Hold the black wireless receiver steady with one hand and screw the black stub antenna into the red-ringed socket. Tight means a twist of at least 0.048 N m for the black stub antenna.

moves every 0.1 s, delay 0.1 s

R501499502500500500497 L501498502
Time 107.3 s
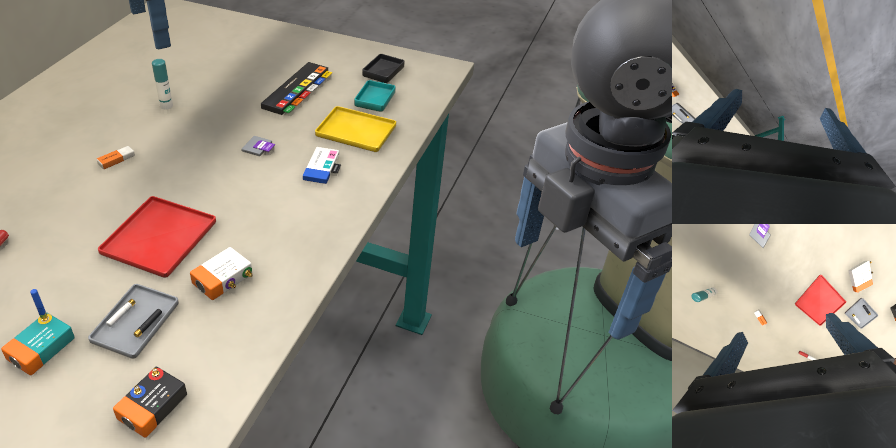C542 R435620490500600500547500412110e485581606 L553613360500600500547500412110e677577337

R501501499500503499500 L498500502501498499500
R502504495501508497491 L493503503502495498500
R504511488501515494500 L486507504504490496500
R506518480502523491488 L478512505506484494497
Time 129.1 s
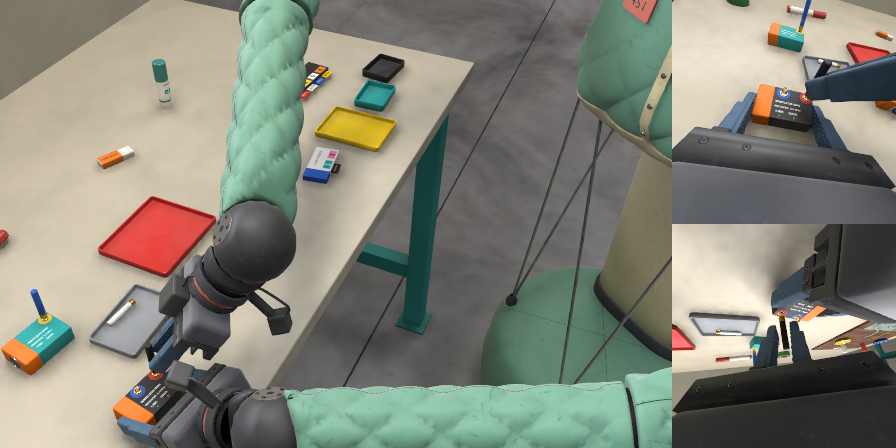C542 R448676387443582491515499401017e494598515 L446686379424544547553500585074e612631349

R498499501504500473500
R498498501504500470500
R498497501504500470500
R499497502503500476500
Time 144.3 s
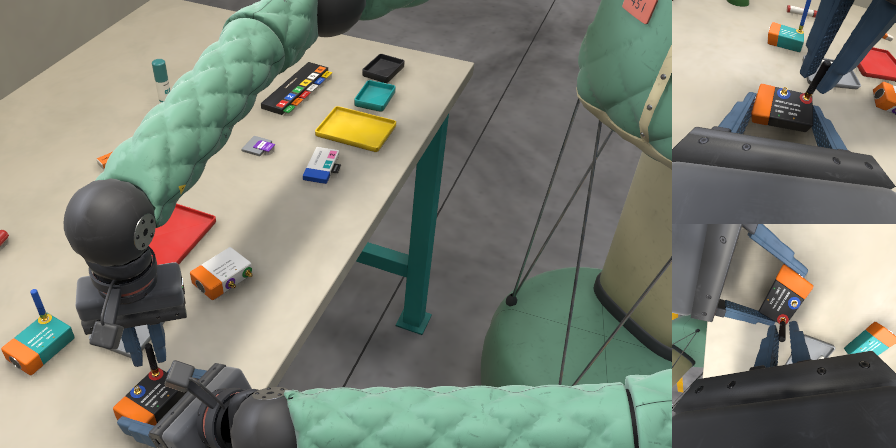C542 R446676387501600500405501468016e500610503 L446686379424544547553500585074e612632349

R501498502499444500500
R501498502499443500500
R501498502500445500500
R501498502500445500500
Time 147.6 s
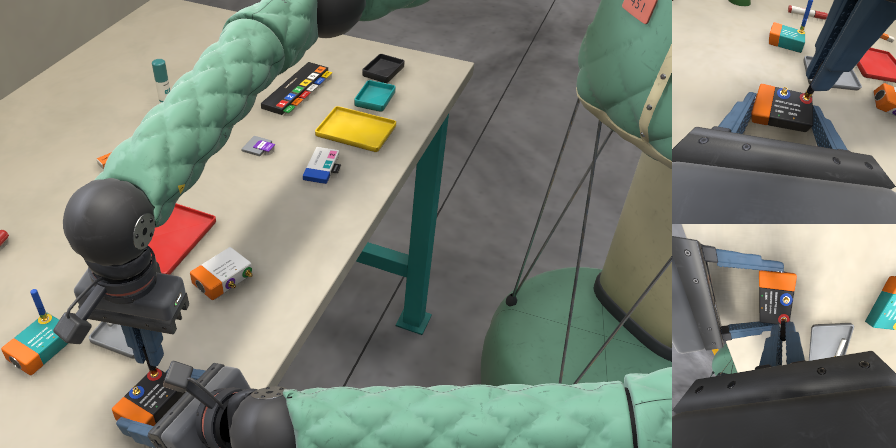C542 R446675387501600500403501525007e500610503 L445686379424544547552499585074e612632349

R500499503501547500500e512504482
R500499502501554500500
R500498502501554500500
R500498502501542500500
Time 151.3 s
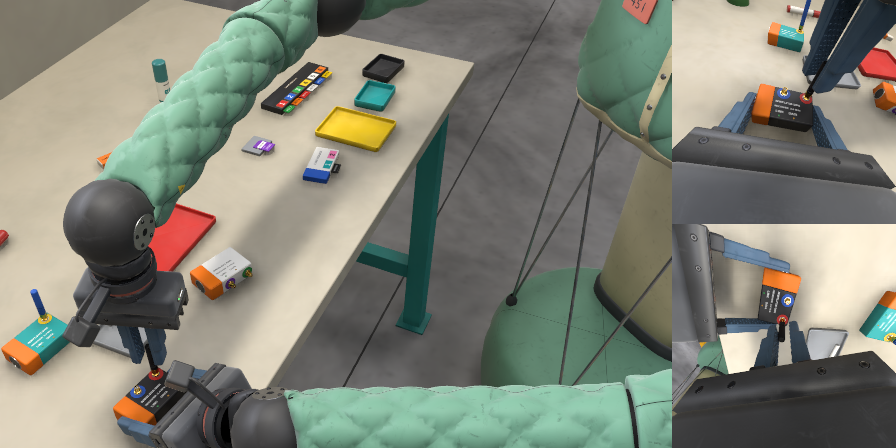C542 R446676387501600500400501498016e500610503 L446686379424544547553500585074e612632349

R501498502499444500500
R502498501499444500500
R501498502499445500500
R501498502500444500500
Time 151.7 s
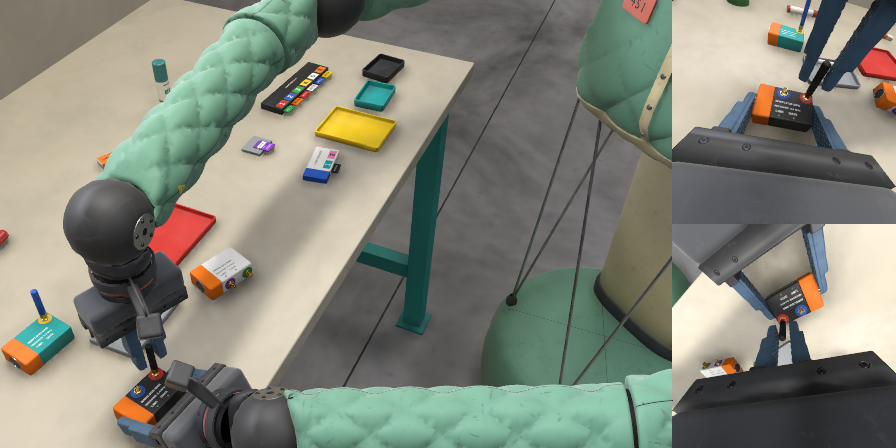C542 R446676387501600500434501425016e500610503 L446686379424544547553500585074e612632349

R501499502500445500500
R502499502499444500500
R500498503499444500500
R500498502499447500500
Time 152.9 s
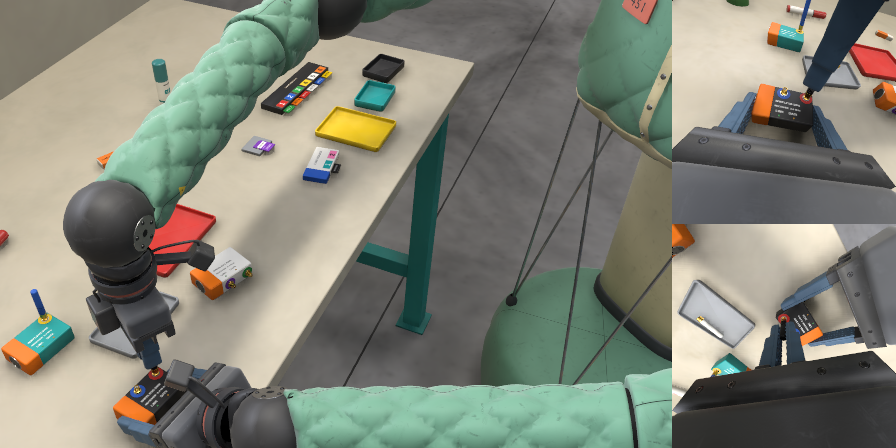C542 R446675387501600500558500419007e500611503 L445686380424544547553500585074e612632349

hold
R501499503500523500500
R501499503500547500500
R501498503500556500500
R501499502501556500500
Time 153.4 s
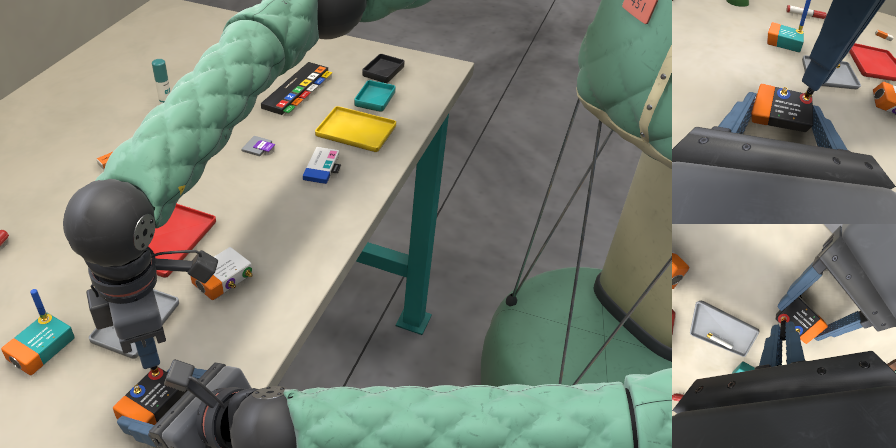C542 R446676387501600500528500404007e500611503 L445686380424544547553500585074e612632349

R501499502501555500500
R501498502500556500500
R501499502500557500500
R501499502501556500500
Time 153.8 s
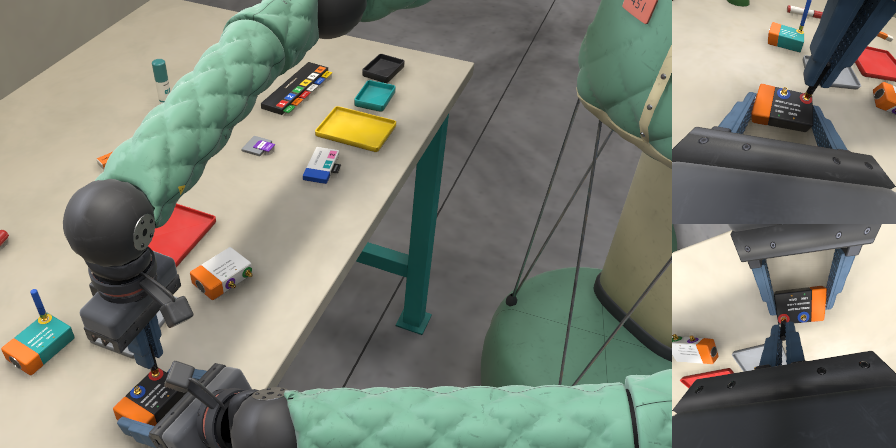C542 R446676387501600500448500415007e500610503 L446686379424544547553500585074e612632350

R501498502501556500500
R501498502501555501500
R500499502501555501500
R500499502501556500500
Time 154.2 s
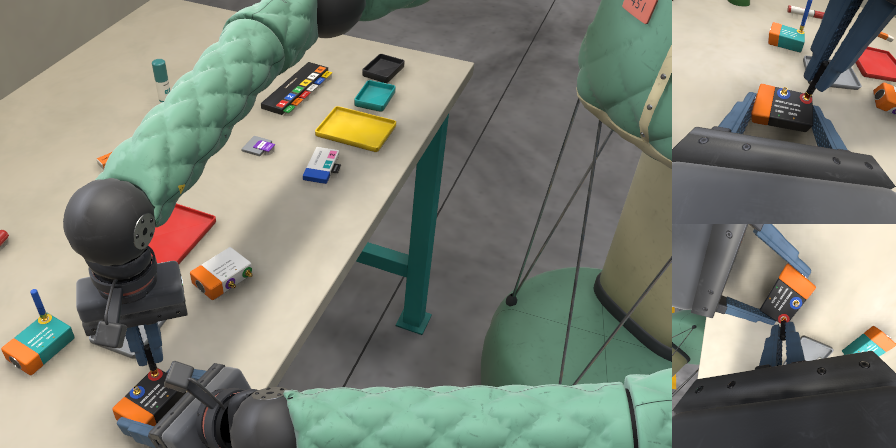C542 R446676387501600500402501482007e500610503 L445686379424544547553500585074e612632349

R500499502501557500500
R500499502501553500500
R500499502500540500500
R500499502500527500500
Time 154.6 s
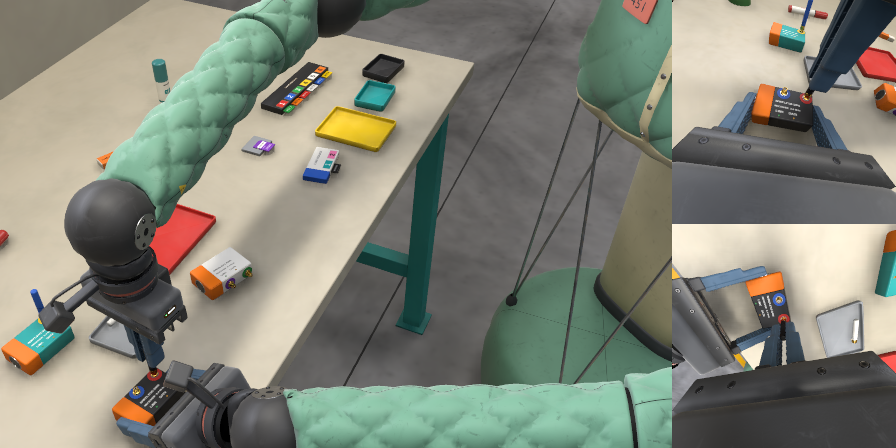C542 R446676387501600500420501559007e500610503 L445686379424544547552500585074e611632350

R499499502501520500500
R499499502501518500500
R500499502500518500500e511503481
R500499502500520500500
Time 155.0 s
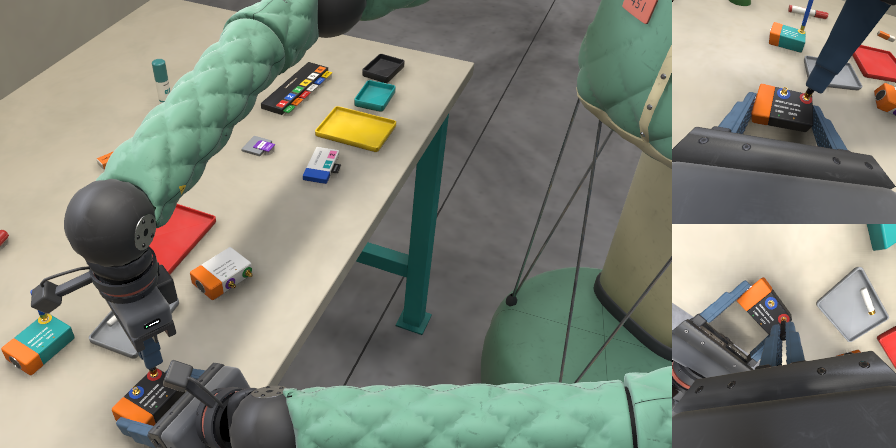C542 R446676387501600500445501583007e500610503 L445686379424545547552500585074e611631350

R499499502501532500500
R499499502501547500500
R499499503501555500500
R499499503501555500500
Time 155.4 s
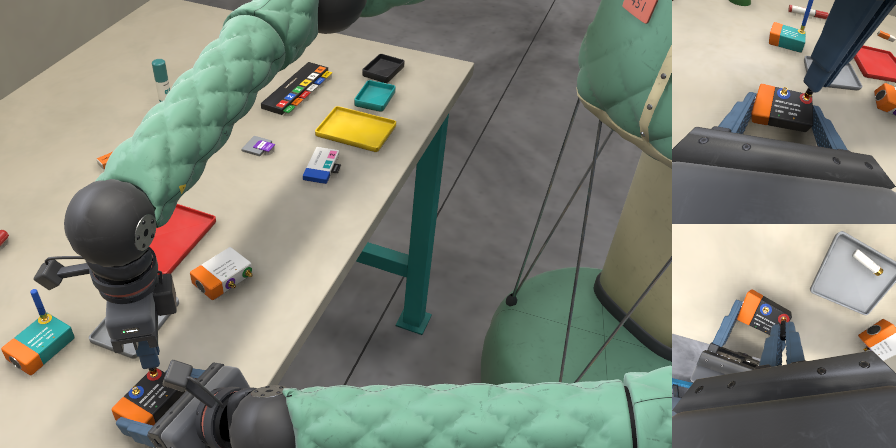C542 R446676387501600500490500599007e500608503 L445686379424545547552500585074e611631350

R500499503501543500500
R500499503500527500500
R500499503500520500500
R499499503500518500500
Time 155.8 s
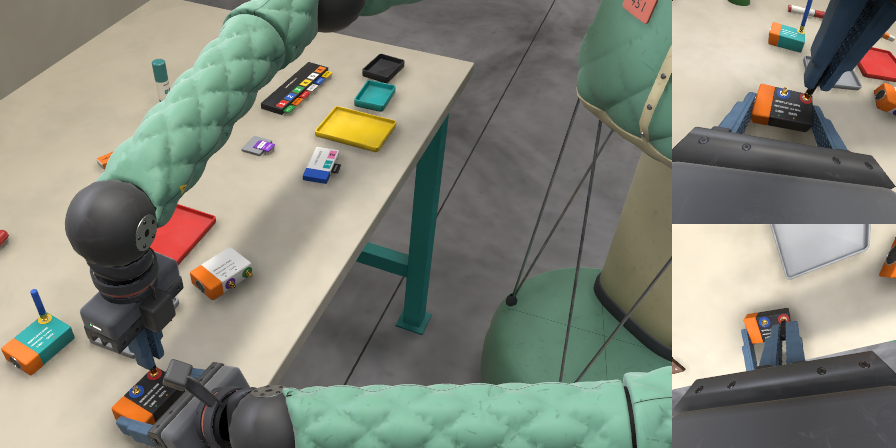C542 R446676387501600500550500586007e500608503 L445686380424545547552500585074e611631350

R500499503500518500500
R500499503500519500500
R500499503501531500500
R500499503501544500510
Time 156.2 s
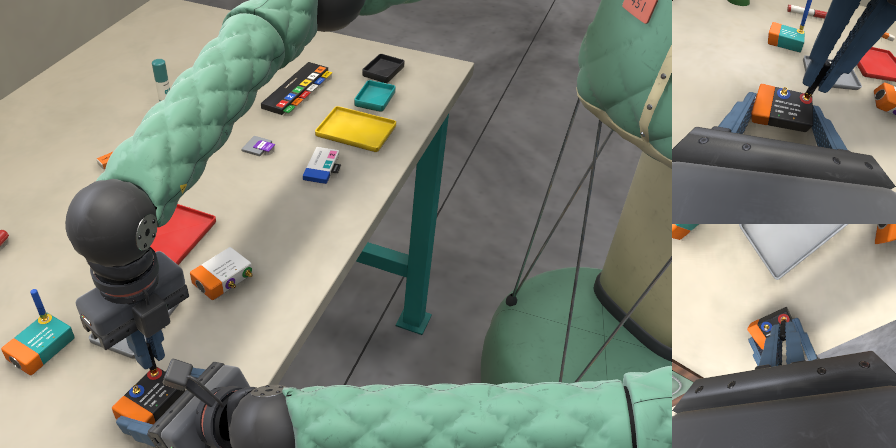C542 R446676387501600500572500569007e500608503 L445686380424545547553500585074e611631350

R500499503500534500509
R500499503500515500500
hold
R502498502500500500500
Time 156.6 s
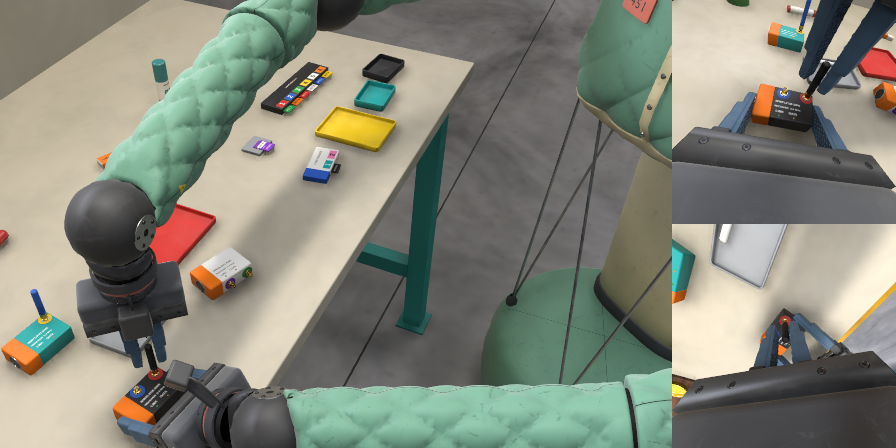C542 R446676387501600500595499530016e500608503 L445686379424544547553500585074e612632350

R501497502
hold
hold
hold
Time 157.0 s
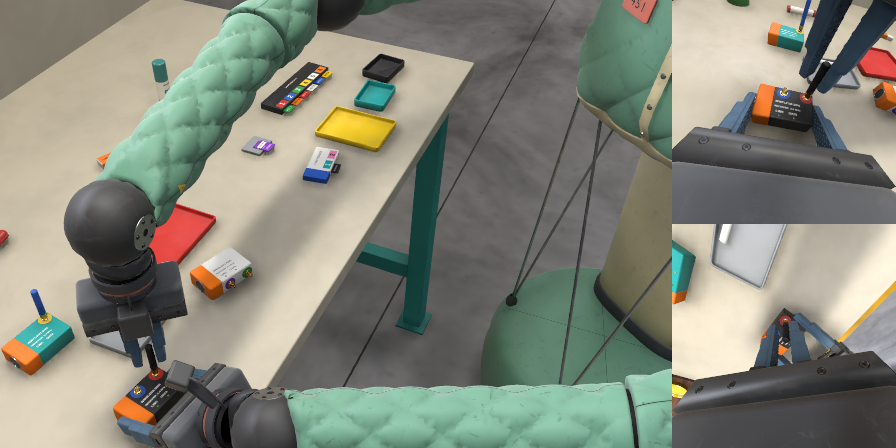C542 R446676387501600500595499530016e500607503 L446686379424544547553500585074e612632349

R501499502500478500500
R501499502499456500500
R501498502499448500500
R501498502499447500500
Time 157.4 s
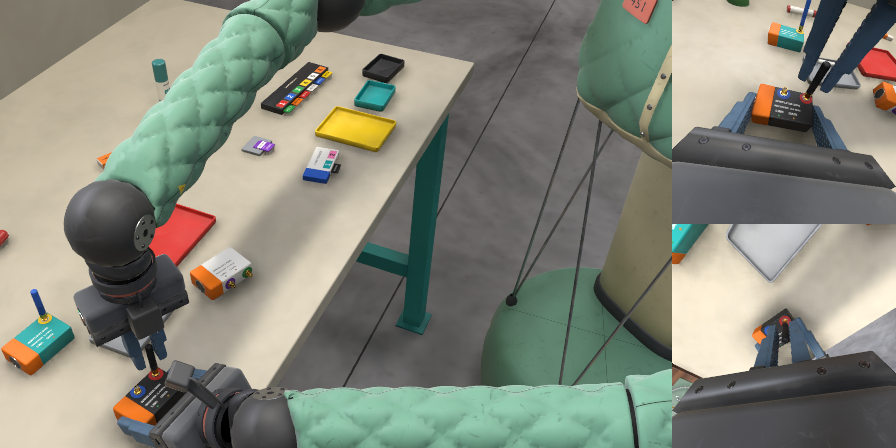C542 R446676387501600500575500566016e500608503 L446686379424544547553500585074e612632349

R502498502500446500500
R501499502500447500500
R501498501499447500500
R501498502499448500500
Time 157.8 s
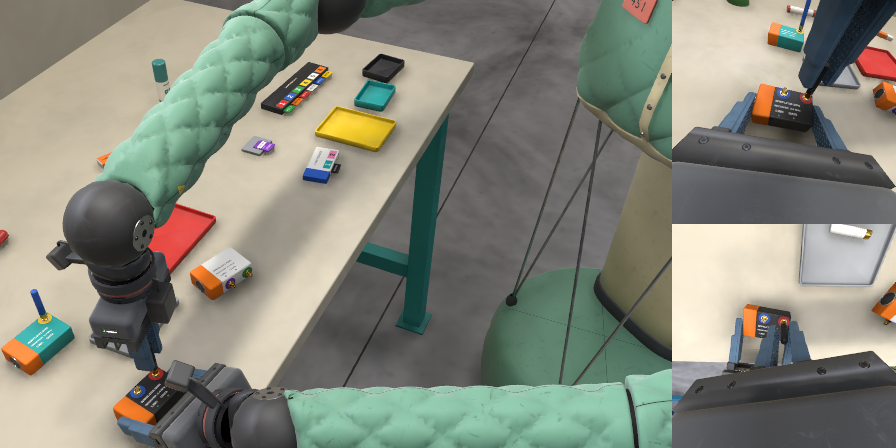C542 R446676387501600500505499600016e500608502 L446686379424544547553500585074e612632349

R501498502499447500500
R501498502499447500500
R501498502499448500500
R501498502499447500500
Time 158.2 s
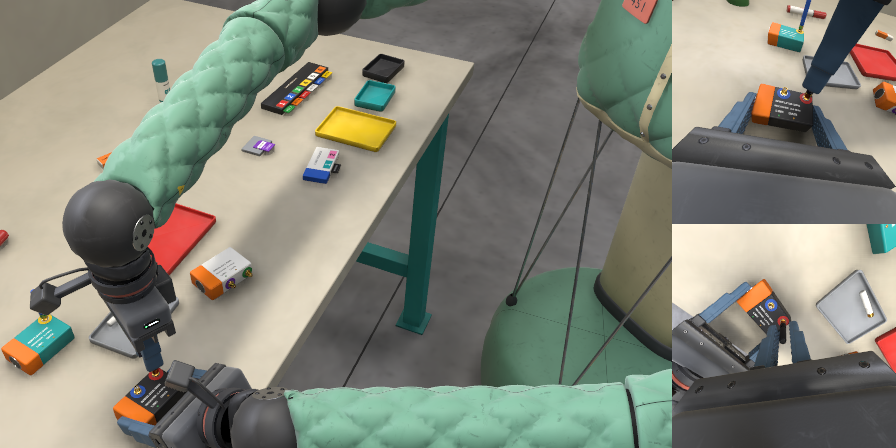C542 R446676387501600500433501574016e500609503 L446686379424544547553500585074e612632349

R501498502499447501500
R501498502499446501500
R501498502499448500500
R502498502500446500500
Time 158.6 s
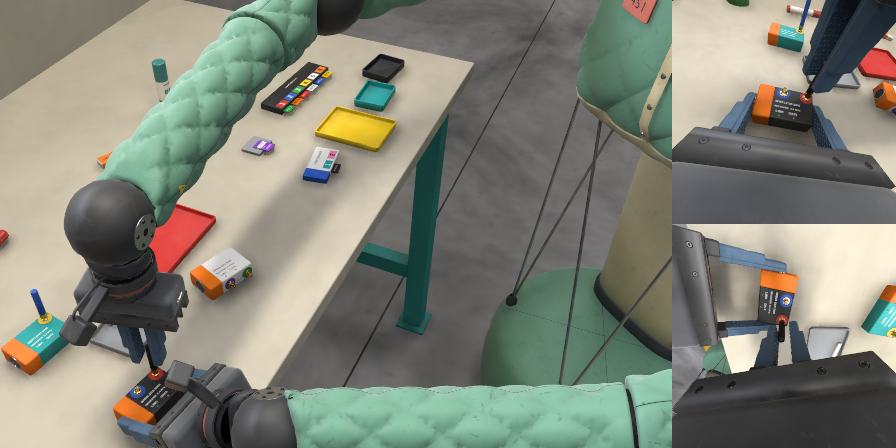C542 R446676387501600500400501503016e500609503 L446686379424544547553500585074e612632349

R501498502500447500500
R501498501499447500500
R501498502499447500500
R501498502499448500500
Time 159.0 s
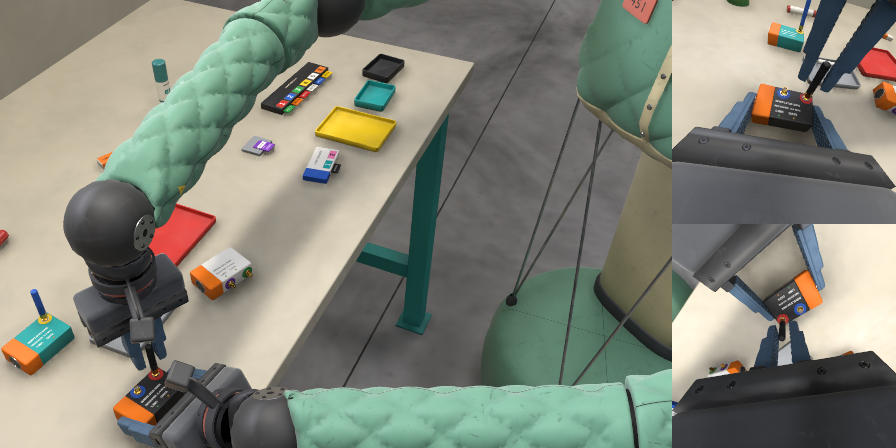C542 R446676387501600500427500431016e500610503 L446686379424544547553500585074e612632349

R501498502500447500500
R501498502500450500500
R502498502500469500500
hold
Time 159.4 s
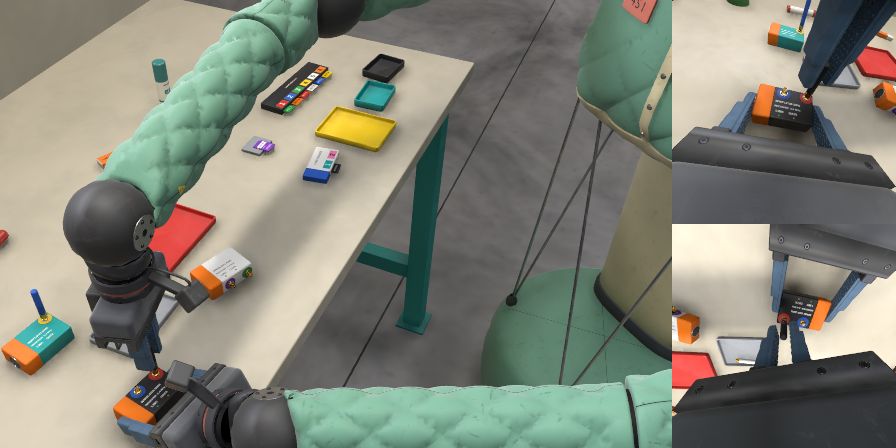C542 R446676387501600500492500400016e500610503 L446686379424544547553500585074e612632349

hold
R501498502500500500484
hold
hold
hold
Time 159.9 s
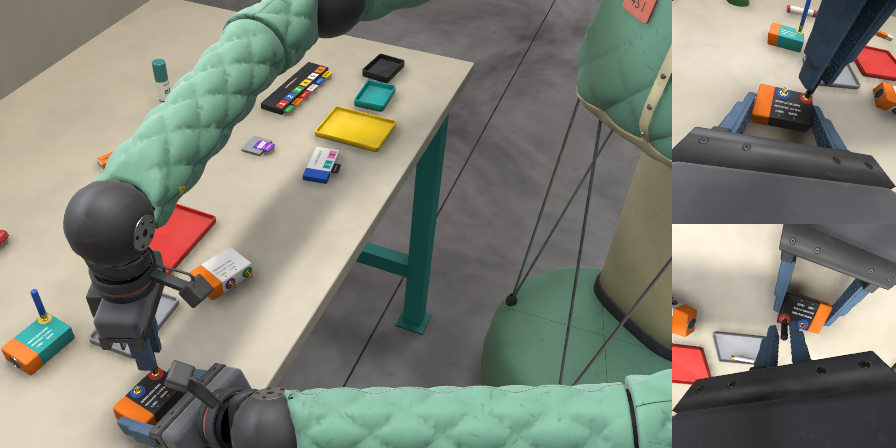C542 R446676387501600500496501400015e500610503 L446686379424544547553500585074e612632349

hold
hold
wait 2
R501499502500521500500
R501499502500543500500
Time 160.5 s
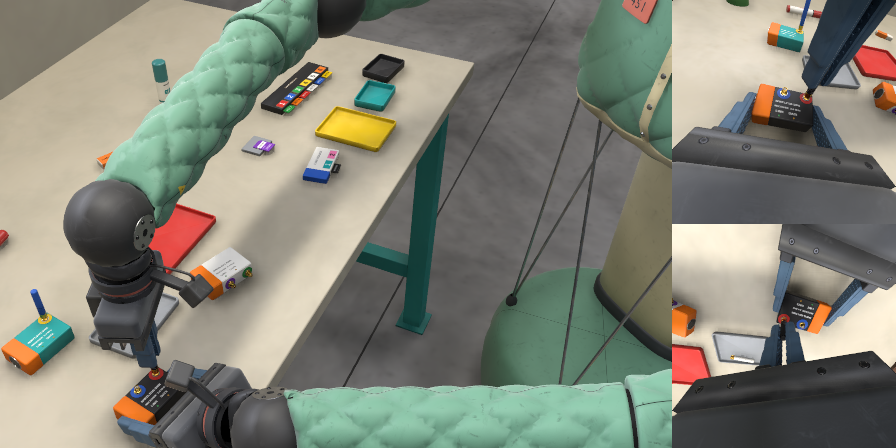C542 R446676387501600500492500400007e500610503 L446686380424544548553500585074e612632349

R501499502500551500500
R501499502501552500500
R501499502501550500500
R501499502500550501500
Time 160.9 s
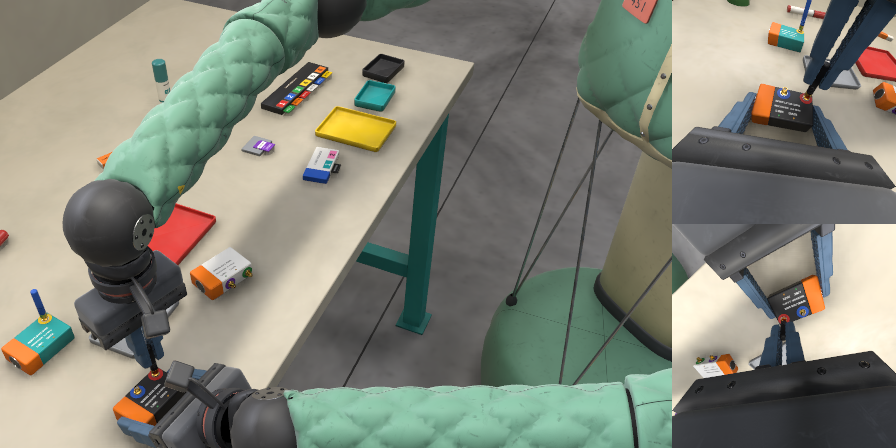C542 R446676387501600500426501432007e500610503 L445686379424544547553500585074e612632350

R500499502500552500500
R500499502501551500500
R500499501501551500500
R500499501501552500500
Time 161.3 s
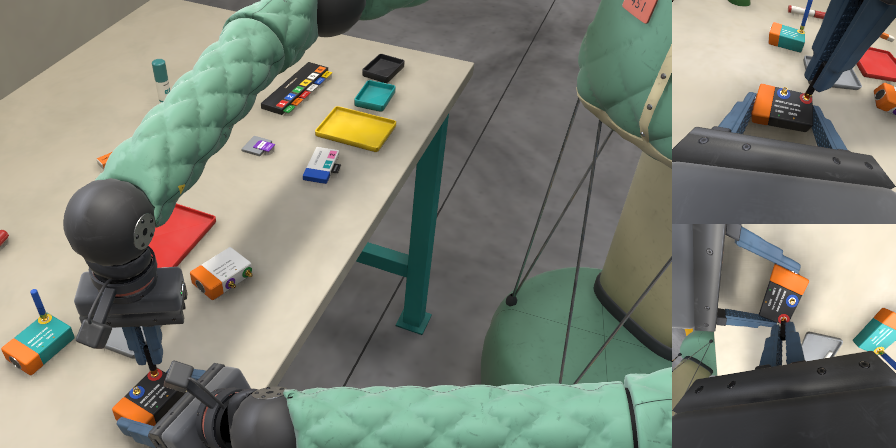C542 R446676387501600500400501503007e500610503 L445686379424544547552500585074e612632350

R500499502501551500500
R500499502501551501500
R500499502501552500500
R500499502501552500500
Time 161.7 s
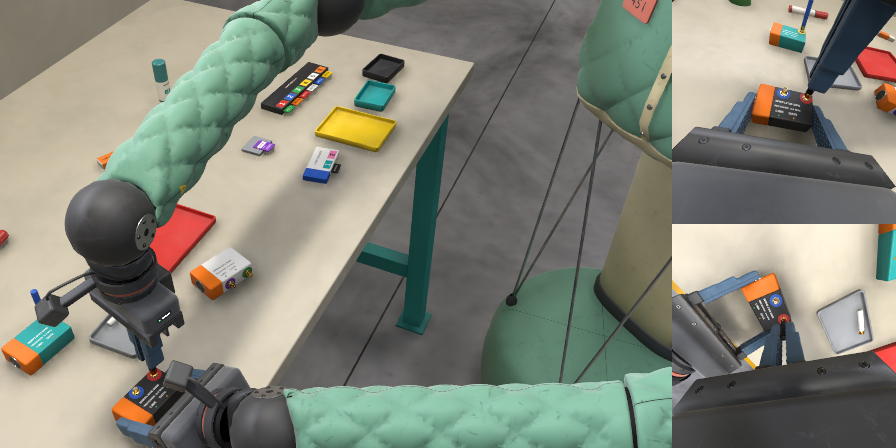C542 R446676387501600500429501571007e500610503 L445686379424545547552500585074e611631350

R500499502501552500500
R500499503501552500500
R499499503501551500500
R499499503501551500500
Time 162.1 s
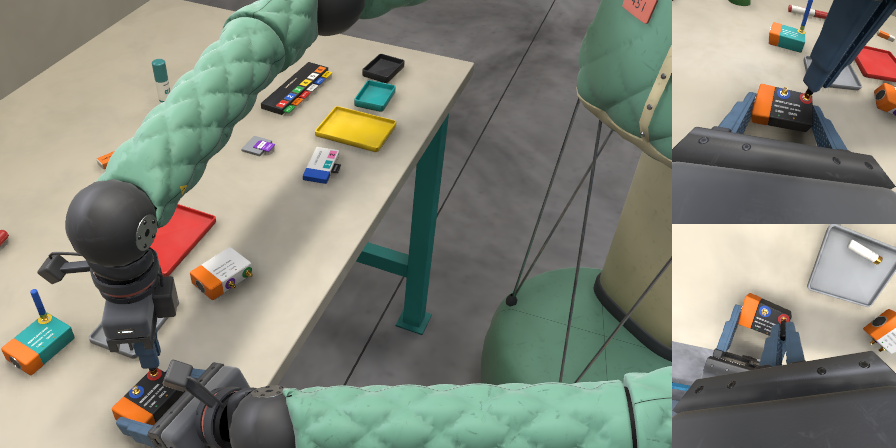C542 R446676387501600500499500600007e500609503 L445686379424545547552500585074e611631350

R499499503500551500500
R499499503500549500500
R499499503501543500500
R500499503501535500500
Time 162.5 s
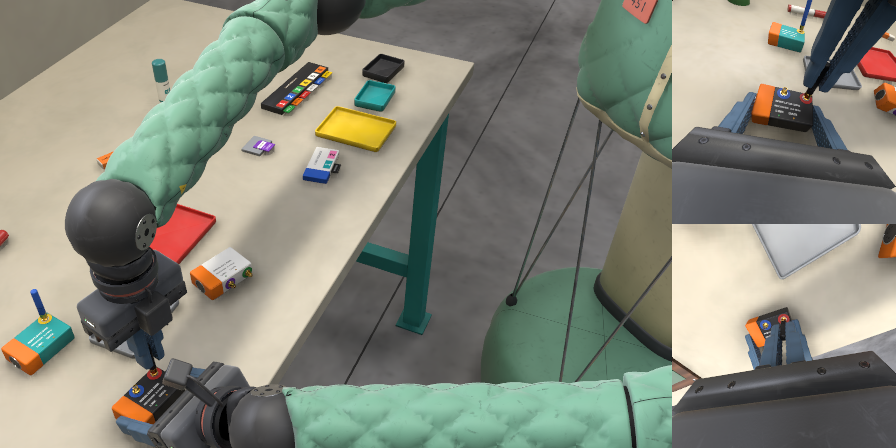C542 R446676387501600500567500574007e500609503 L445686380424545547552500585074e611631350

R500499503500528500500
R500499503500523500500
R500499503500520500500
R500499503500517500500
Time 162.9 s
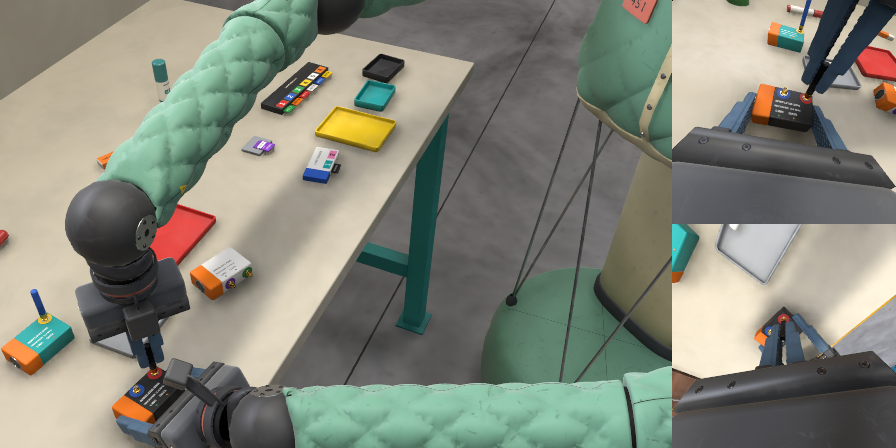C542 R446676387501600500591499542007e500609503 L445686380424545547553500585074e611631350

R500499503500510500500
hold
hold
R502498502 L501498502
hold
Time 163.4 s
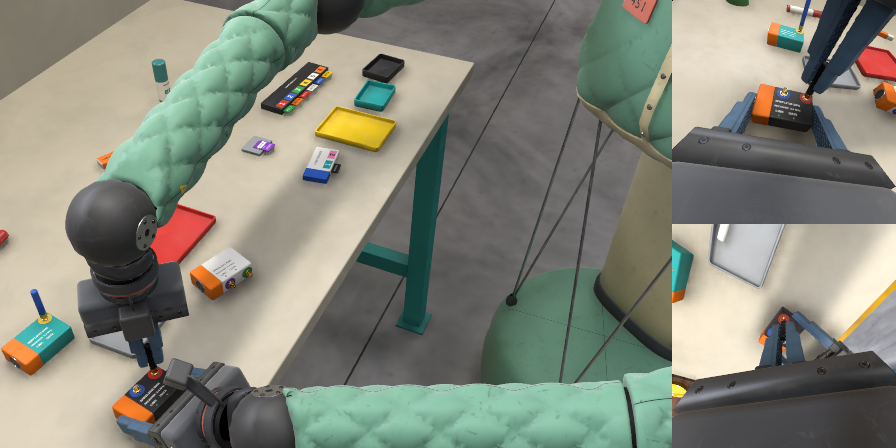C542 R446676387501600500595499530007e500609503 L445686380424545547553500585074e611632350

R501498502
R501498502
R501498502499500500523 L501498501500500500526
hold
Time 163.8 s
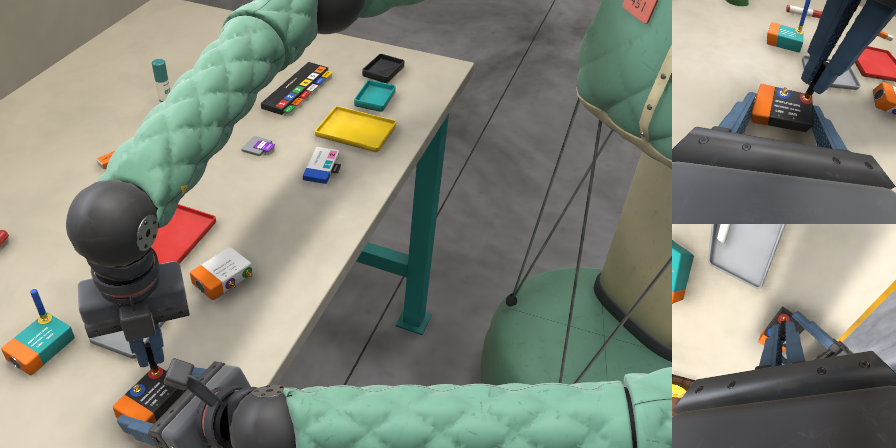C542 R446676387500600500595500530007e500609503 L445686380424544547553500585074e611632350

hold
hold
hold
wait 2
R500495502 L502496500
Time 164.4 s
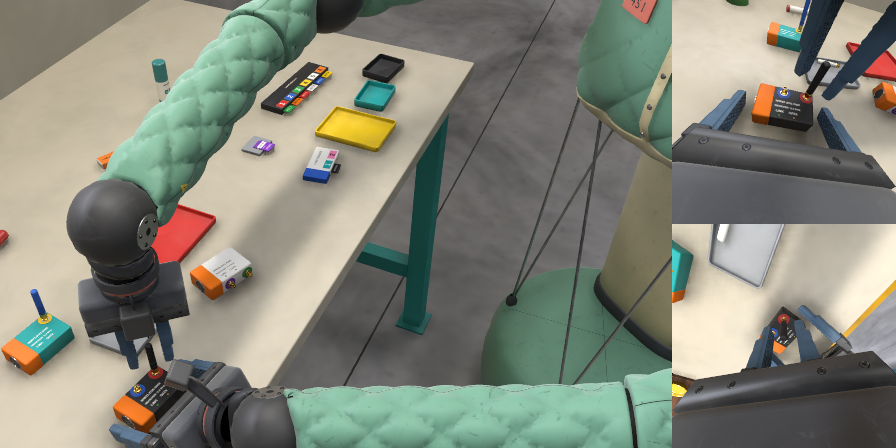C542 R446676387501600499595500530030e499609504 L445686380424544547553500585100e612632350

R500490502501500500506 L504495498
R500482502 L508492495
R500476503500500500515 L511489493
R498470508 L515484492
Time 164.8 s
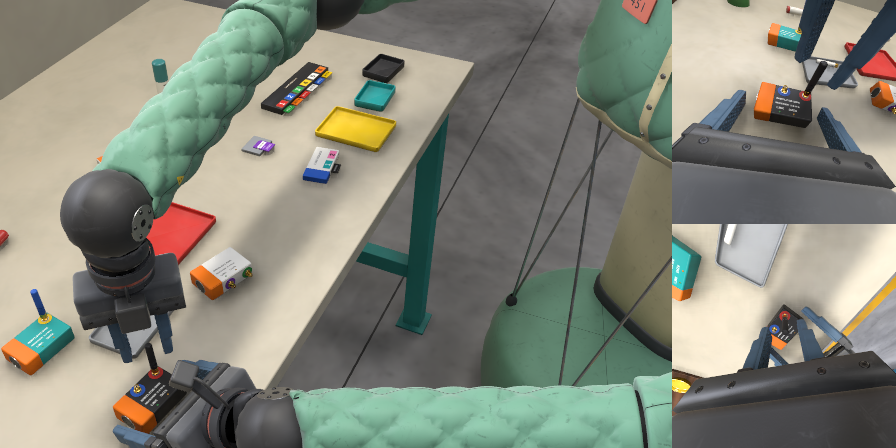C542 R446671387501600500595499530045e500607503 L448684378424544547553500585100e613631349

R495468514500500500511 L517480492
R490468522 L518475490
R487470528500500500510 L519470489
R486472530 L518469490e511490494
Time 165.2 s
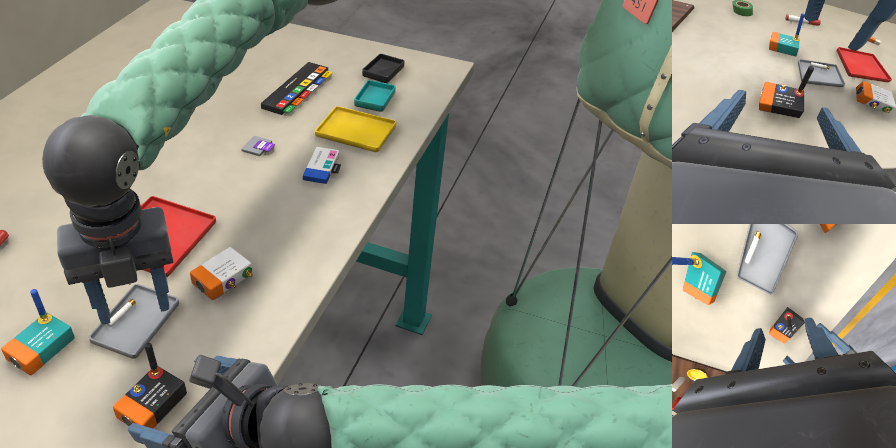C542 R442658394500600500595500530066e497600509 L455676374424544547553500585100e621627344

R488476527500500499504 L516471492e507491496
R490480522 L512476493e503496498
R493486516 L509483495
R498494508 L505492499
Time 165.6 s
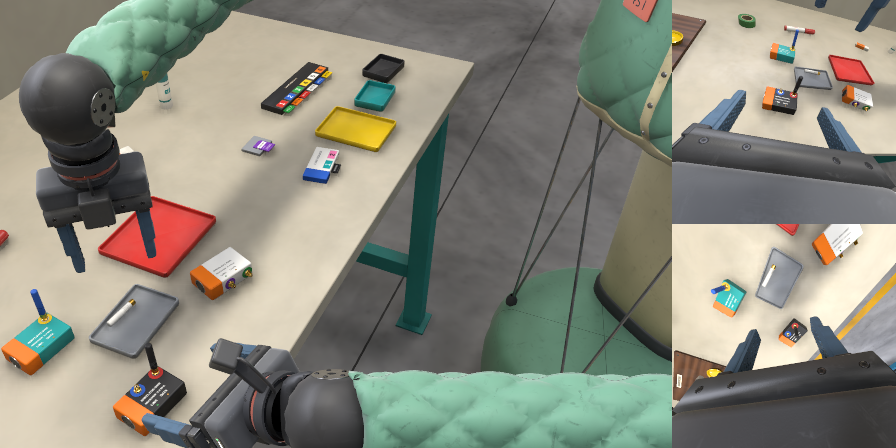C542 R437649404501600500595499530070e492594519 L461665370424544547553500585100e629620341

hold
L500498501
hold
hold
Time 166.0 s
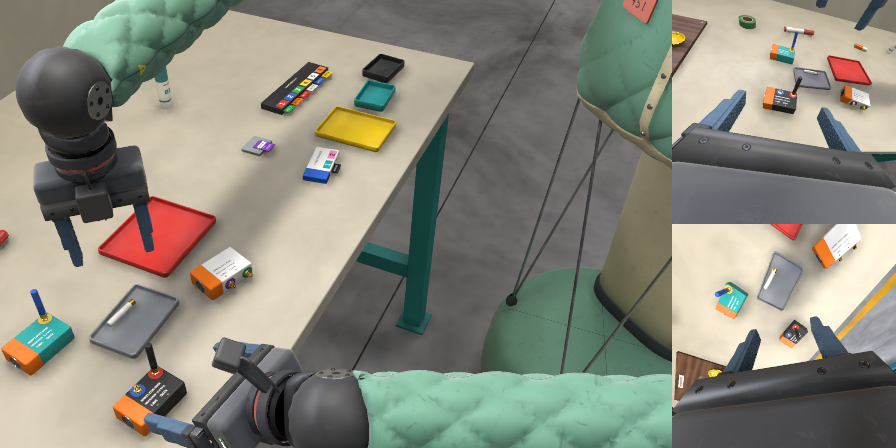C542 R437648404501600500595499530070e491594520 L462664369424544547553500585100e630619340

hold
R501498502 L501498502
hold
hold
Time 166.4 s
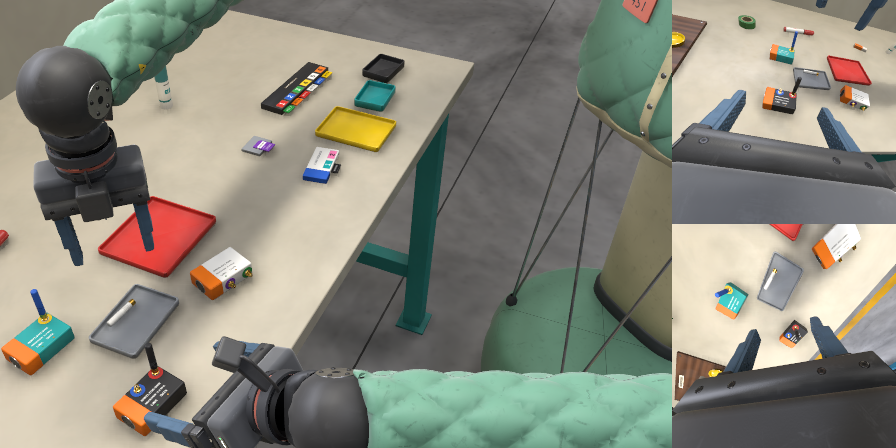C542 R437648405501600500595499530070e491594520 L462664369424544547553500585100e630619340

hold
hold
hold
hold
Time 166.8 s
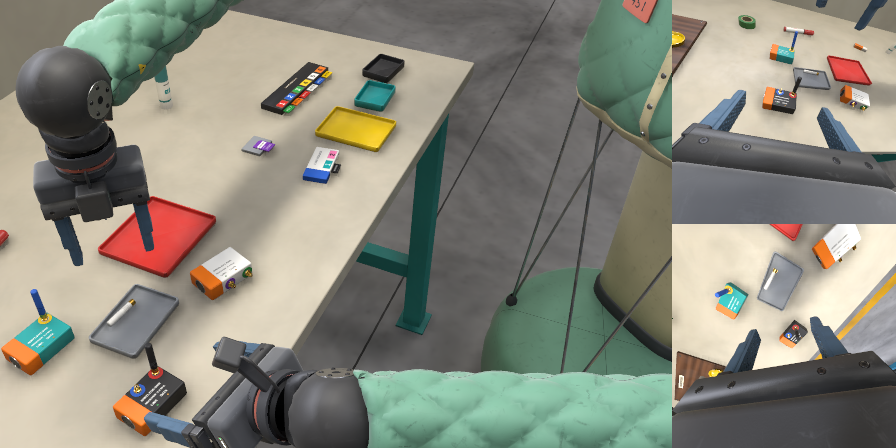C542 R437648405501600500595499530070e491594520 L462664369424544547553500585100e630619340

done
